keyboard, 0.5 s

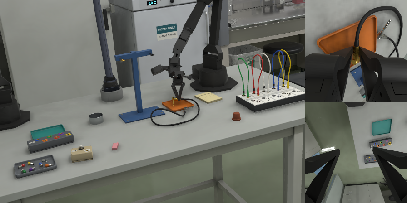R -629 351 1510, -1 100 -3, 97 2 25, 66. L 48 644 1760, -7 88 -46, 6 -46 -89, 11. Camera 674, -3 35 94, 100 9 0

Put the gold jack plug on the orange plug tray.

L> a1 f5 e1 x10
